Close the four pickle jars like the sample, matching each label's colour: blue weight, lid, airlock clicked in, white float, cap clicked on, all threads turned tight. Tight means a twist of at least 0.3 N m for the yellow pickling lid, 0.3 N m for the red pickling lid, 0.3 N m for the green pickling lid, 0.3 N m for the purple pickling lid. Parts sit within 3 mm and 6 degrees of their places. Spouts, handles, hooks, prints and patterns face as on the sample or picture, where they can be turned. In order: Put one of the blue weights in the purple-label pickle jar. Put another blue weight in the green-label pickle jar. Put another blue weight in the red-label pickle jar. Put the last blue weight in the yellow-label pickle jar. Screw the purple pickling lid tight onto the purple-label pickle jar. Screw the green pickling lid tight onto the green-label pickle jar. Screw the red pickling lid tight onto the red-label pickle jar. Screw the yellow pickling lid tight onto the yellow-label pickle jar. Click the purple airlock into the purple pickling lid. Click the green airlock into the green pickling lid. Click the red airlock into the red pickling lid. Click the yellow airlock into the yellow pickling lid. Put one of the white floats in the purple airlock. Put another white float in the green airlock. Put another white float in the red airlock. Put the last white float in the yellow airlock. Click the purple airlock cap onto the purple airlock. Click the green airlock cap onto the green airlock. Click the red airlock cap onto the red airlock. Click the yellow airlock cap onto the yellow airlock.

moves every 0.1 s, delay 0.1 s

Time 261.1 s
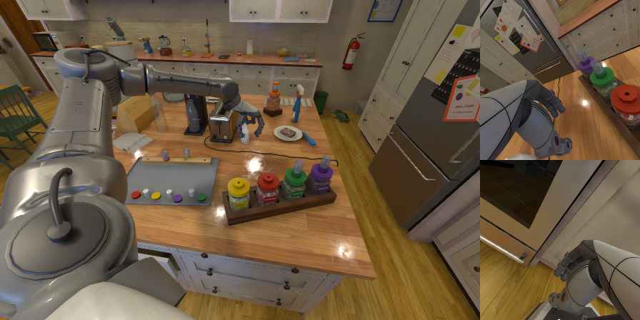C540 R555784168500600501478500402030t515528634i525574635m506574635r489574631e568650185 L508604414500600501404500471047t514480634i525418635m507418635r489457571e421533356 E535540

B507504564
B506503554
B503502539
B502501520
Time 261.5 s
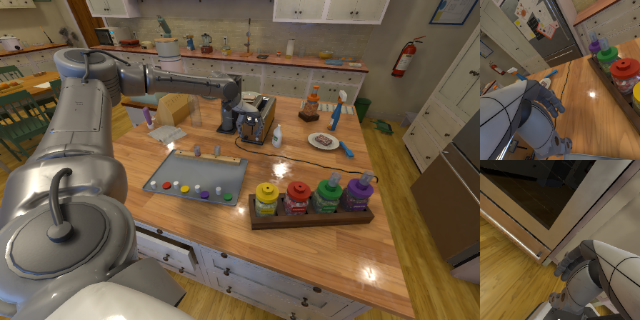C540 R556783167500600500478500403030t515528634i525574635m506574635r489574631e569650185 L509605414500600500404500471047t514480634i525418635m507418635r489457571e420533354 E535540

hold
hold
hold
hold
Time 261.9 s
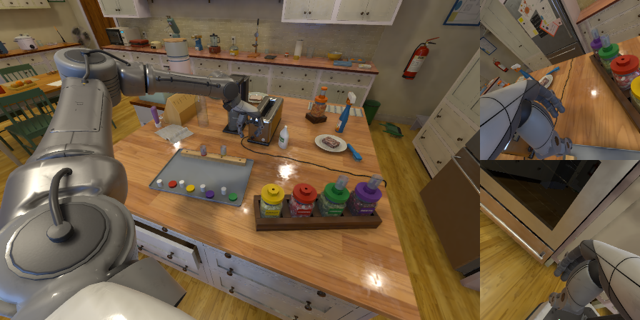C540 R555784167500600500478500403030t515528634i525574635m506574635r489574631e569650187 L509604414500600501404500471047t514480634i525418635m507418635r489457571e418533354 E535540

hold
hold
hold
hold
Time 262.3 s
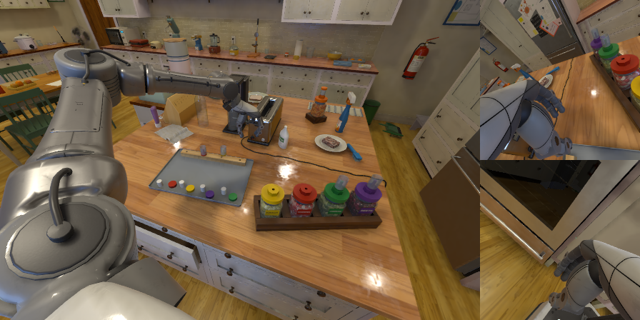C540 R555784167500600500478500402030t515528634i525574635m506574635r489574631e569650187 L508605414500600500404500471047t514480634i525418635m507418635r489457571e418533354 E535540

L482509512500485500500
L462519526500470500500
L450525532500462500500
L450525532501461500500
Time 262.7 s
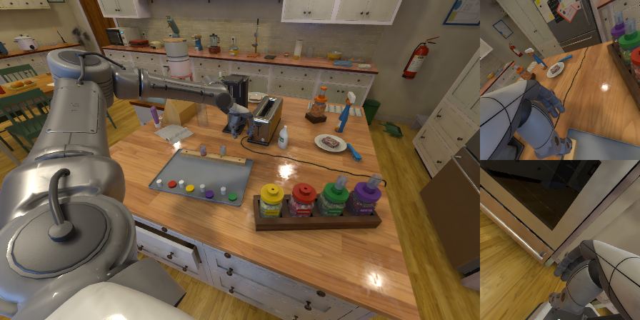C540 R555784167500600500478500402030t515528634i525574635m506574635r489574631e569650187 L499609421500600500415500447047t514480634i525418635m507418635r489457571e414533353 E535540

L452526532501460500500
L453526533501461500500
L453525533501461500500
L451525533501461500500e504517505
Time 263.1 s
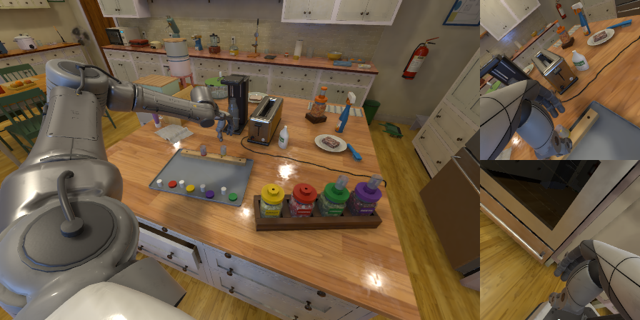C540 R555784167500600500478500403030t515528634i525574635m506574635r489574631e569650187 L479620434500600499455499411047t514480634i525418635m507418635r489457571e410538351 E535540

L451525533501461500500
L452524533501461501500
L455523530501464501500
L461520526501469501500
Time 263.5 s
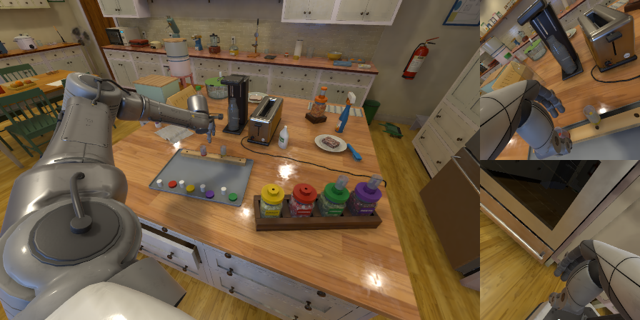C540 R555784167500600500478500403030t515528634i525574635m506574635r489574631e569650187 L460631448501600499507499400047t514480634i525418635m507418635r489457571e413545354 E535540

L470515520501481501500
L479510514501492501500
L488504506
hold
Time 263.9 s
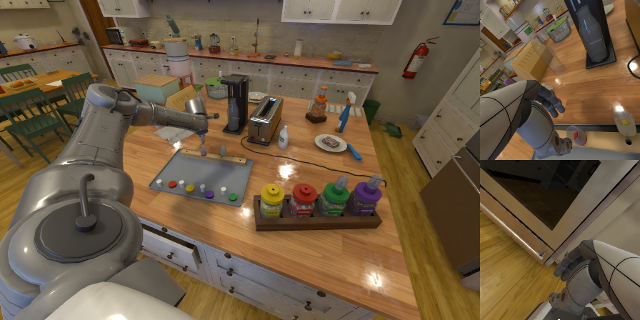C540 R555784167500600500478500403030t515528634i525574635m506574635r489574631e569650187 L448637456500600499530499405047t514480634i525418635m507418635r489457571e418552356 E535540

hold
hold
L500510499e506505503
L499523498501500500500e508511504
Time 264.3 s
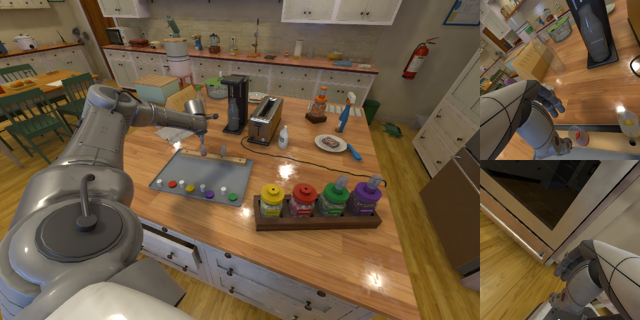C540 R555784167500600500478500403030t515528634i525574635m506574635r489574631e569650187 L448637456500600500530500405047t514480634i525418635m507418635r489457571e418553356 E535540

L499534498
L499538498
L500532498
L500523498
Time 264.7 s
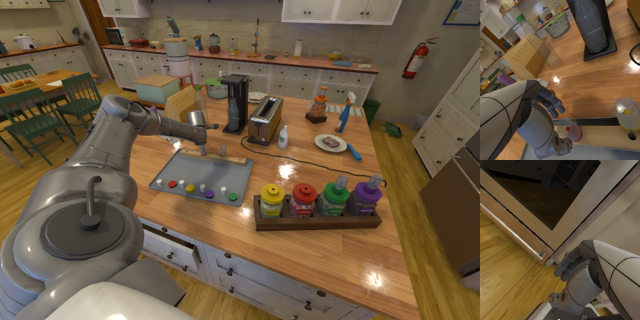C540 R555783167500600500478500402030t515528634i525574635m506574635r489574631e569650187 L447651456500600500530500405047t514480634i525418635m507418635r489457571e421559357 E535540

L501510498
hold
hold
L500499498
Lt500499500i500501500m500501500
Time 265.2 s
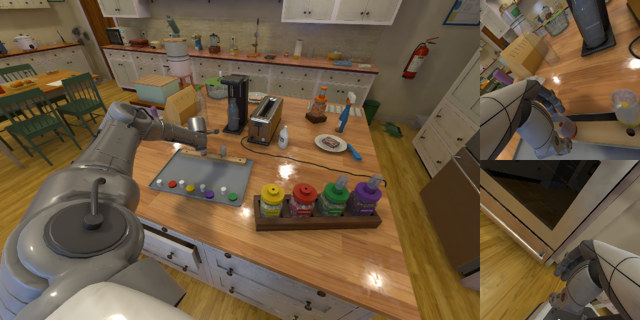C540 R555784167500600500478500403030t515528634i525574635m506574635r489574631e569650187 L447656456500600500530500405047t514480634i525418635m507418635r489457571e423564358 E535540

Lt501496500i500504500m500504500
Li500504500m500504500
Li500504500m500504500
Lt500497500i500504500m500504500
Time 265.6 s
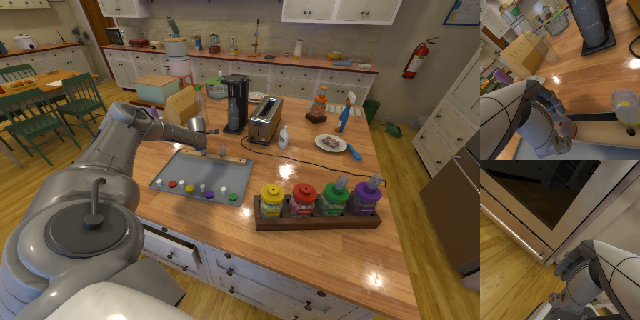C540 R555783167500600500478500403030t515528634i525574635m506574635r489574631e569650187 L447656456500600500530500405041t514477634i525421635m507421635r489457571e423564358 E535540

Li500504500m500504500
Lt500497500i500504500m500504500
Lt500497500i500504500m500504500
Lt500497500i500504500m500504500
